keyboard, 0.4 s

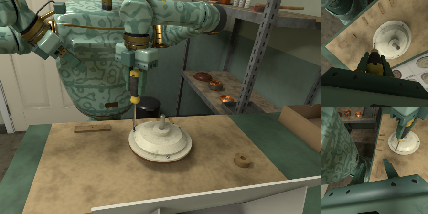R -220 217 611, 58 71 39, 56 0 -83, 50. L -49 261 571, 1 100 0, 84 -1 -55, 33. Base. Camera 471, 4 48 87, 100 -9 0

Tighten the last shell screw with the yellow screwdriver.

L> w1 e51 x10
